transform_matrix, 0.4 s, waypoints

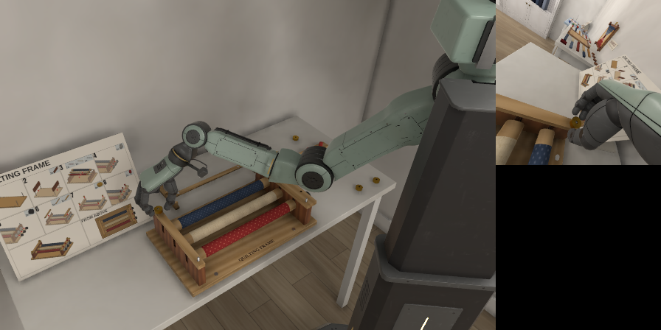R 150 700 947, -2 4 -100, -43 90 4, 30, tips 19 31 149, 31 80 150, 8 81 150, -13 48 79. Base. Camera -752 396 1871, 77 4 -63, 8 -100 4
matrix: -0.904 -0.428 -0.016 0.150 -0.428 0.903 0.040 0.700 -0.002 0.043 -0.999 0.947; gripper: 0.030; thumb: 0.019 0.031 0.149; index: 0.031 0.080 0.150; middle: 0.008 0.081 0.150; ring: -0.013 0.048 0.079
base: 0.000 0.000 0.000

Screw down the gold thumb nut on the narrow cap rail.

matrix: -0.904 -0.428 -0.016 0.150 -0.428 0.903 0.040 0.699 -0.003 0.043 -0.999 0.947; gripper: 0.019; thumb: 0.019 0.036 0.149; index: 0.031 0.074 0.150; middle: 0.008 0.073 0.150
base: 0.000 0.000 -0.001
